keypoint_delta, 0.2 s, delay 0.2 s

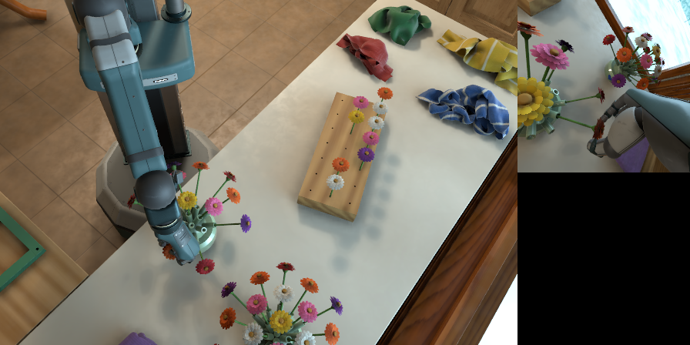R -168 1004 369, -42 90 8, 73 39 -57, 24, tips 15 18 124, 15 71 125, 6 45 67. Base. Camera 1177, 2 87 50, 100 -3 0

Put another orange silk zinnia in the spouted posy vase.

R501503503503502497497499502t500501500i500498500m500500500 B500500500
